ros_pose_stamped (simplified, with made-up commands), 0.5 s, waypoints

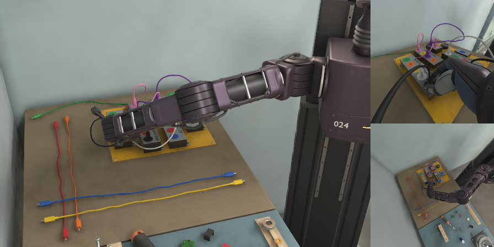R 112 -654 39, -33 -54 -77, -86 51 2, 4, tips 12 27 104, 13 52 105, 5 37 60, -8 34 52, -18 33 47. Base. Camera 1180 -175 829, -81 -21 -55, -24 97 -1
pose: {position: {x: 0.1124, y: -0.6539, z: 0.0391}, orientation: {x: 0.471, y: -0.815, z: 0.160, w: 0.296}}
gripper: {position: 0.0045}
thumb: {thumb_x: 0.0123, thumb_y: 0.0273, thumb_z: 0.1044}
index: {index_x: 0.0134, index_y: 0.0519, index_z: 0.1054}
middle: {middle_x: 0.0049, middle_y: 0.0368, middle_z: 0.0602}
ring: {ring_x: -0.0083, ring_y: 0.0342, ring_z: 0.0522}
little: {little_x: -0.0182, little_y: 0.0334, little_z: 0.0467}
base: {forward: 0.0000, left: 0.0000, turn_left: 0.000}

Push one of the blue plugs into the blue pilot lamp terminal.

pose: {position: {x: 0.1176, y: -0.6470, z: 0.0608}, orientation: {x: 0.471, y: -0.815, z: 0.159, w: 0.297}}
gripper: {position: 0.0084}
thumb: {thumb_x: 0.0125, thumb_y: 0.0236, thumb_z: 0.1045}
index: {index_x: 0.0124, index_y: 0.0549, index_z: 0.1052}
middle: {middle_x: 0.0047, middle_y: 0.0365, middle_z: 0.0619}
ring: {ring_x: -0.0083, ring_y: 0.0341, ring_z: 0.0556}
little: {little_x: -0.0183, little_y: 0.0333, little_z: 0.0481}
base: {forward: -0.0001, left: -0.0001, turn_left: 0.000}
